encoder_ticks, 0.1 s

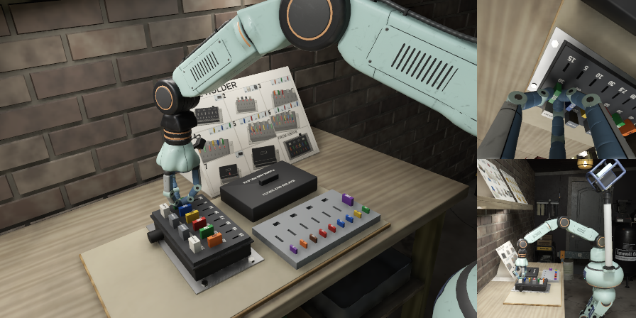R joints -28 54 64 4 53 -158, 563 330 85, 1 12 -99, -100 -6 -1, 3, tips 0 -12 145, 6 6 144, -4 6 144. Torso joints 306. Base. Camera -175 546 555, 80 -41 -44, -48 -87 -6
1733,2666,2779,2093,2653,248,3,0,-12,145,6,6,144,-4,6,144,306,0,0,2048

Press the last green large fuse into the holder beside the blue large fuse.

1734,2676,2775,2093,2650,248,29,0,14,127,-23,-13,117,24,-14,116,305,0,0,2048
